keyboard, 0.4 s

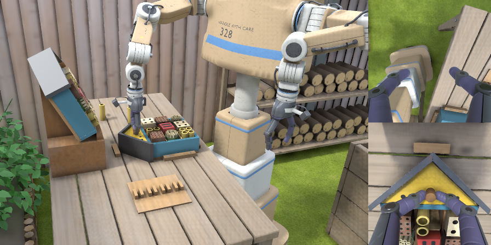R -163 628 1208, -1 100 0, -35 0 94, 12, tips 0 -13 145, 0 15 146. L 319 525 964, 0 100 1, -80 0 -60, 68, tips 0 42 146, 0 -42 146. Base. Camera 715, 2 44 90, 100 -4 0

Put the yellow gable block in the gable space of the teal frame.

R> r1 z10 thumb 0 -25 10 index 0 34 16
